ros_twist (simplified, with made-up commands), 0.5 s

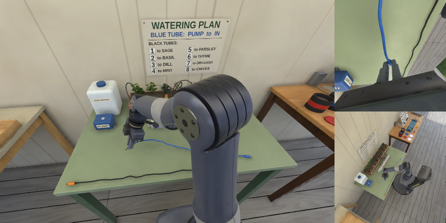R 400 280 89, -14 34 -93, -93 -37 0, 11. Base. Head -6 41. Camera 24 146 609, 75 -7 -66, -10 -100 0

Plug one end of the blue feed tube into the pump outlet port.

twist: {linear: {x: 0.088, y: 0.115, z: 0.029}, angular: {x: -0.48, y: -0.26, z: 0.46}}
gripper: {position: 0.000}
cmd_vel: {linear: {x: 0.000, y: 0.000}, angular: {z: 0.000}}
head: {pan: 0.00, tilt: 0.00}
